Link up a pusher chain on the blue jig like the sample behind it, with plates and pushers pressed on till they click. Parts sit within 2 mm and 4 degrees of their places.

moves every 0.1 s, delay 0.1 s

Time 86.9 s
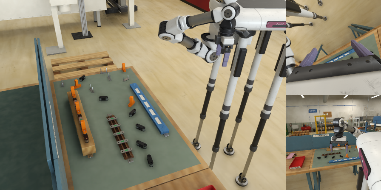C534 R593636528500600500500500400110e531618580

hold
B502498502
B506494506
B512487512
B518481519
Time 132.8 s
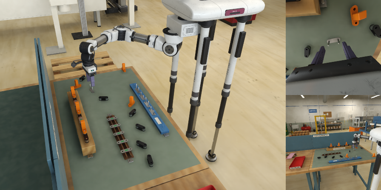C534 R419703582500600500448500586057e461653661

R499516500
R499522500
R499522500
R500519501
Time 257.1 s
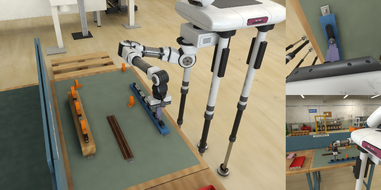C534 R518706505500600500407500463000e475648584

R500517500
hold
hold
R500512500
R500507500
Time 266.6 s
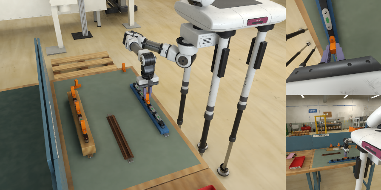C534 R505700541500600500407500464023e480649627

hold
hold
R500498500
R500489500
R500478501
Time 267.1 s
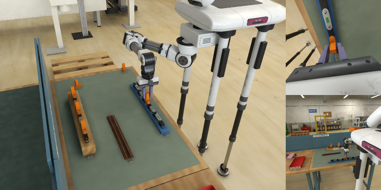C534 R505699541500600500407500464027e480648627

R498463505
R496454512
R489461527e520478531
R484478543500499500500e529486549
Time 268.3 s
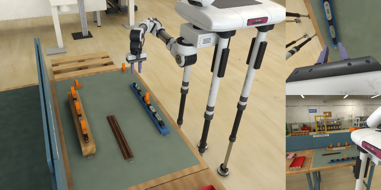C534 R487686589500600500408500462032e521644673

R478511554e541507522
R479511555500499501500e534514516
R479512555500499500500e530516514
R479512555e529501509
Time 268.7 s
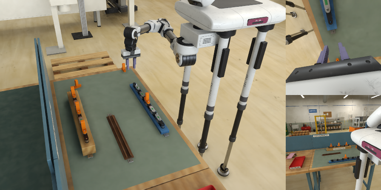C534 R479691612500600499408500461032e537649681

R478512554e524497506
R479511554501499501500e519503505
R481511549
R483510543
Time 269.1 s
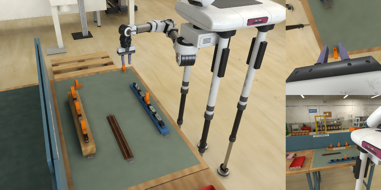C534 R470696635500600500408500460032e546650683

R487507533
R491504522
R495502510
R498501503
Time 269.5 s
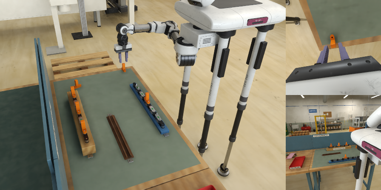C534 R466699647500600500408500460032e547652684

hold
hold
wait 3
R501507500
R502514500500499500500
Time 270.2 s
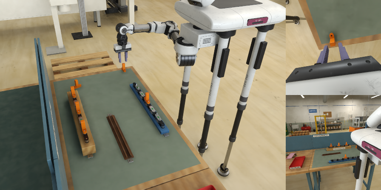C534 R465699647500600500408500460032e547652684

R502520500
R501520500
R501518500
R500512500
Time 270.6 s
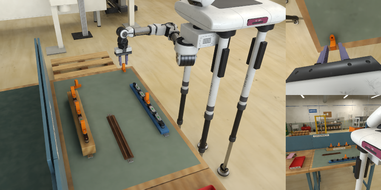C534 R466707647500600500409500459032e548656684

R500506500
R500502500
hold
R500500500500500500468
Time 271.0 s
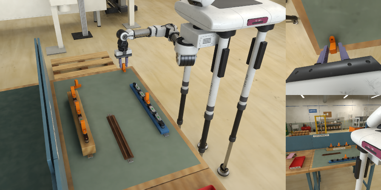C534 R466710647500600500409500459032e548657684

hold
hold
hold
hold
hold
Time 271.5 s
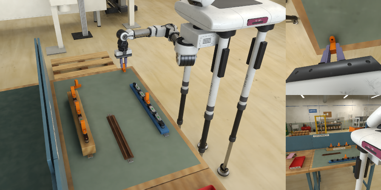C534 R466709647500600500409500459017e548657684

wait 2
R502492494
R505484486
R510479471
R515478459
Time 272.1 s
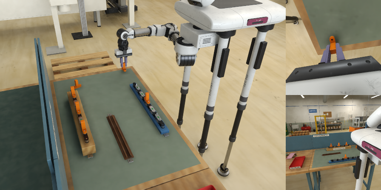C534 R467705644500600500409500459017e547654684

R518481450500501500500
R519485447
R519488446499501499500
R519489446499501499500
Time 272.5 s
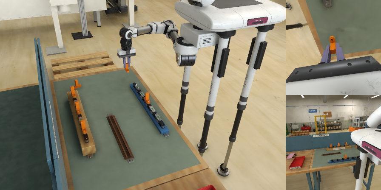C534 R475698623499600501408500460017e540648681

R520489445
R520489445500501500500
R520491445499502500500
R519494446
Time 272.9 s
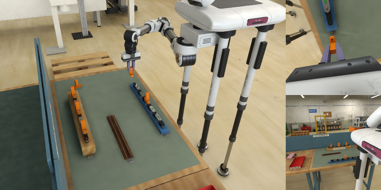C534 R483693600500600501408500462017e527640675

R517499450
R515503456
R512505467500501500500
R508504478
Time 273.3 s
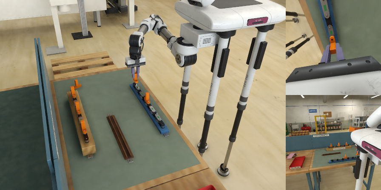C534 R489693580500600500407500463017e514635665

R504502489
hold
hold
hold
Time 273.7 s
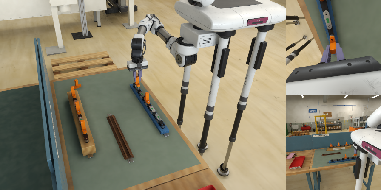C534 R491694576500600500407500463017e512634663

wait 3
R500501500
R500503501
R501504501
R501505500
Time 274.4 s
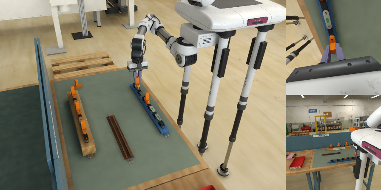C534 R491695576500600500407500463017e512635664

R501505500
R500505500
R500504500500501500500
R500505500
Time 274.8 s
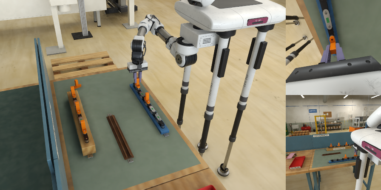C534 R491697576500600500407500463017e512635664

R500505500
R500505500
R500503500
hold
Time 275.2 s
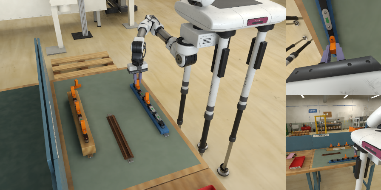C534 R491699576500600500407500464017e511636664

hold
R500500500
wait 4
R500503500
R500506500
R500507500
R500510500
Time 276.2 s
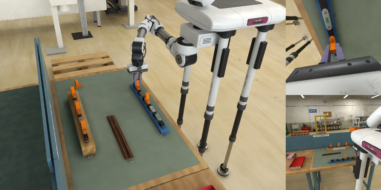C534 R491699576500600500407500464017e511636664

R500513500
R500515500
hold
hold
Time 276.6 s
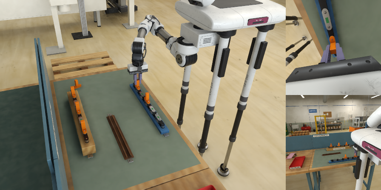C534 R491700576499600500407499464017e511636664

R500507500
R500501500500500499510
R500500500
hold
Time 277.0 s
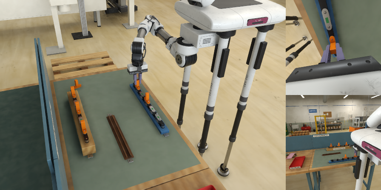C534 R491700576500600500407500464024e511636664

hold
R500498500
R499489500
R498477500
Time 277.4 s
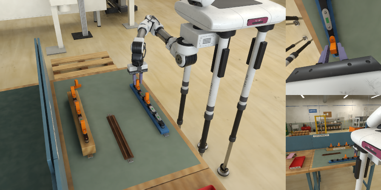C534 R491698576500600500407500464027e511636664

R495461501
R489452502500502500500
R473459504500507500500
R456473506500513500500
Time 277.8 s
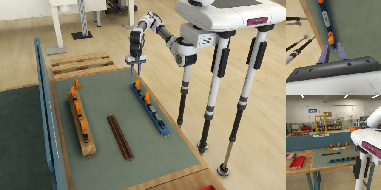C534 R486681577500600500405500468027e513630662

R444489508500518500500e485505491
R441501509500521500503e479513490
R440508509500523500500
R440510508500525500505
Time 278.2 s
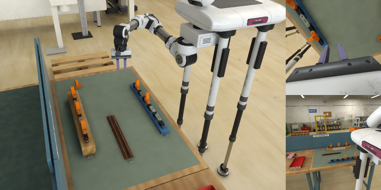C534 R462679581501600500400501496028e506632658

R441510508500527500500
R441511508500528501500
R440511509501528501500
R440511508501527501500
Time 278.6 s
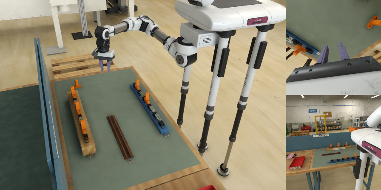C534 R437683585501600500406501535032e498633650

R440511508500526501500
R440512508500525501500
R440513509500524501500
R442515508501521501500
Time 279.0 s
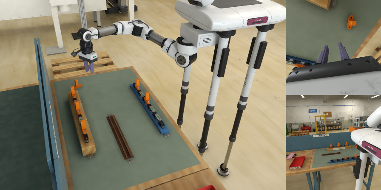C534 R413687589501600499425501566032e488637637

R450521507501516501500
R460526505500511501500
R473526504500507501500
R485521502
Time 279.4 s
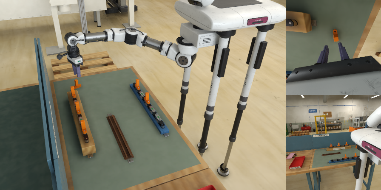C534 R396696591501600499437501578032e480645623

R494512501
hold
hold
hold
hold
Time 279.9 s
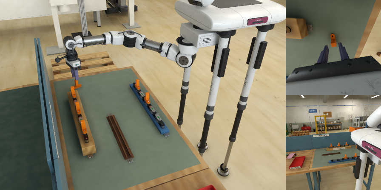C534 R394699592500600500438500578032e479646622

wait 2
R500507500
R500513501
R500519501
R500520500
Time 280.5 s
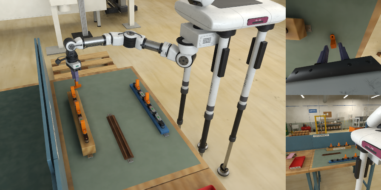C534 R394703592500600500438500578032e479648623

R500518500
R500512500
R500506500
hold
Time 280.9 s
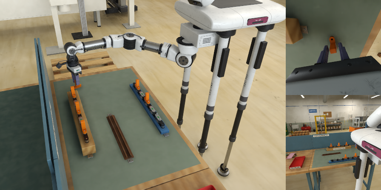C534 R394709592500600500438500578032e479651624

hold
R500500500500500500468
hold
hold
hold
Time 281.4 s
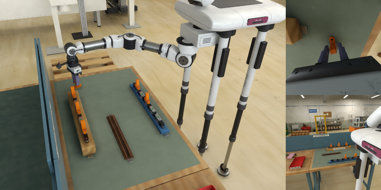C534 R394709592500600500438500578018e479651624

hold
hold
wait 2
R508492495500499500500
R517483489500497500500
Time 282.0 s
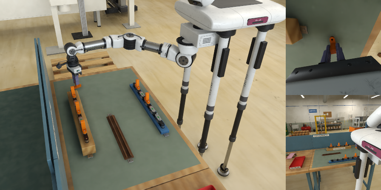C534 R394709592500600500438500578017e479651624

R531479479500494500500
R542483471500491499500
R550488466500489499500
R552492465500487499500
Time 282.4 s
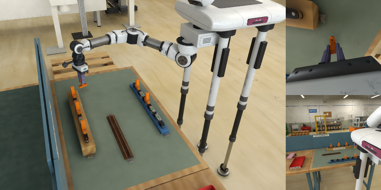C534 R411701580500600500429499570017e484643633

R553494464500485500500
R553495464499484499500
R553495464499483499500
R553495464500483499500
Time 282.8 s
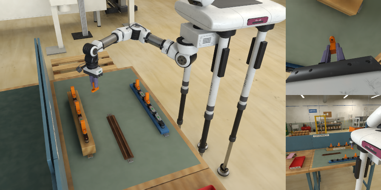C534 R433699565500600500415500553017e487639637

R553494463500482500500
R553494463500481500500
R553495464500481499500
R553495464500481499500
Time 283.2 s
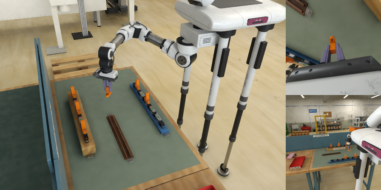C534 R455697550499600500404499528017e486636634

R553495464500481499500
R553495464500481500500
R552495464499481500500
R552495465499482499500
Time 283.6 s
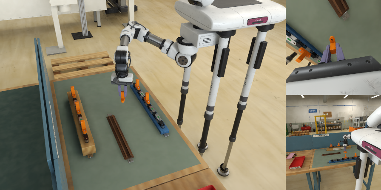C534 R477695535499600500400499501017e483633624

R553495465500483499500e489503464
R553495465500484500500e486513457
R552495464500486500500e488511453
R551496465500487499500e494500451
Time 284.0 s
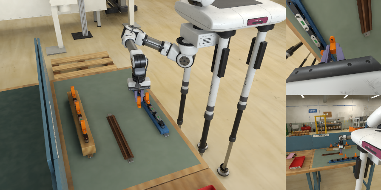C534 R498693519500600500402500478017e478636607

R549500467500489499500
R544503471500491500500
R533505478499493500500
R521504485
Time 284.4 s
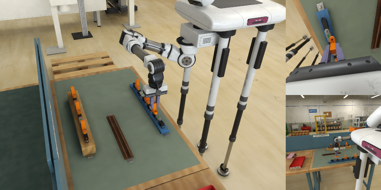C534 R516693507500600500406500465017e478634589

R510503493500499499500
hold
R500500500
hold
hold
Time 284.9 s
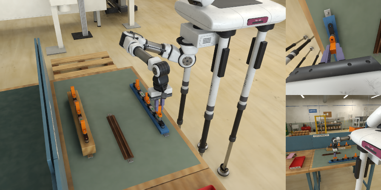C534 R519694505500600500407500464017e479634586

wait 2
R500501500
R499503499
R499504499
R499504500
R500505500
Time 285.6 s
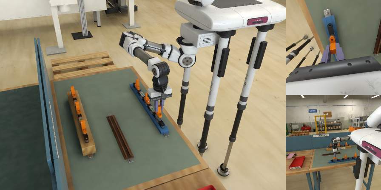C534 R518695505500600500407500464017e478635586

R500505500
R500505500
R500505500
R500505500
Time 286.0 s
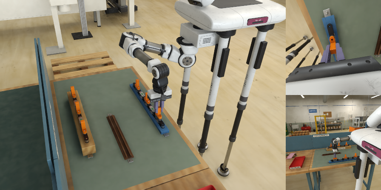C534 R518697505500600500407500464017e478636585

R500504500
R500503500
hold
hold
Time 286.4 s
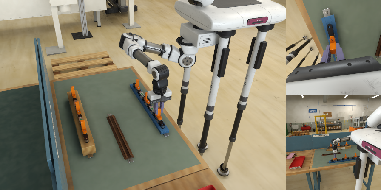C534 R518699505500600500407500464017e478637585

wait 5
R500503500
R500506500
R500508500
R500510500
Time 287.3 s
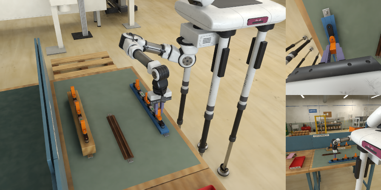C534 R518699505500600500407500464017e478637585

R500512500
R500515500
hold
hold
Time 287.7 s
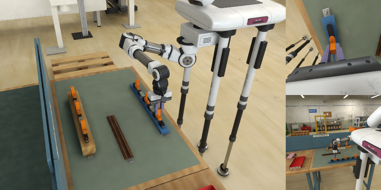C534 R518700505500600500407500464017e478637585

R500508500
R500501500500499500510
R500500500
R500500500500500500500
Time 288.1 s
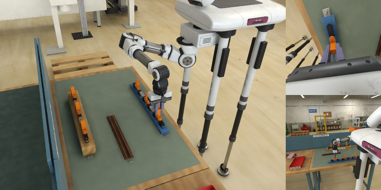C534 R518700505500600500407500464017e478637585

hold
R500498500
R501489500
R503478501500500500517
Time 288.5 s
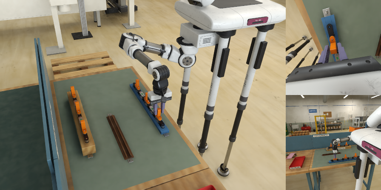C534 R518699505500600500407500464027e478636585

R508464504
R514454506500500500539e505487501
R520454508e505488498
R522461509
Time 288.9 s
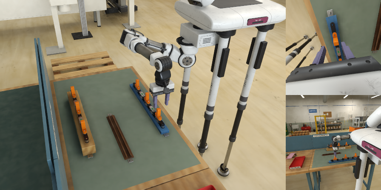C534 R523683507500600500407499463065e480630586

R519472508
R514482506
R507491503
hold
